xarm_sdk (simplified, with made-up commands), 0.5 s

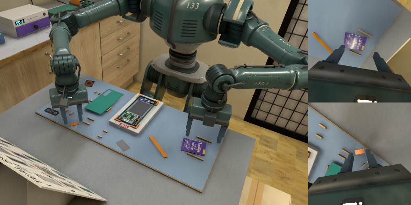R 541 -161 34, 0 0 -100, 76 -65 0, 38. L 419 260 75, 1 0 -100, -24 97 -1, 86. Base. Camera 996 342 616, -72 -33 -61, -46 88 8
right.set_servo_cartesian([540.9, -161.5, 33.9, -180.0, -0.1, 49.7])
right.set_gripper_position(294)
left.set_servo_cartesian([419.1, 260.5, 74.6, -179.7, 0.3, -166.2])
left.set_gripper_position(668)
base.move(0.0, 0.0, 0.0)

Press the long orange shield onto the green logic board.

right.set_servo_cartesian([541.1, -161.8, 33.8, -180.0, 0.0, 49.7])
left.set_servo_cartesian([419.5, 264.5, 70.2, -180.0, 0.3, -167.2])
